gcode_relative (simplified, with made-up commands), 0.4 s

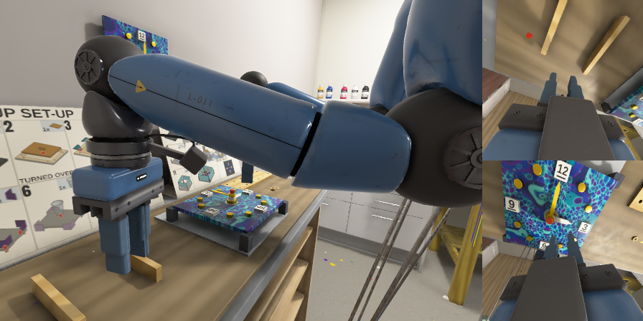R 412 -36 973, 0 1 -100, 48 -88 0, 21. L 395 310 948, 0 0 -100, 28 -96 0, 25. Base. Camera 141 466 1136, 49 -85 -21, -86 -51 5

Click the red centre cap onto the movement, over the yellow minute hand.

T1 G91 G1 X-52.8 Y-84.2 Z-0.1 A-0.2 B0.2 C-10.0 S58.2
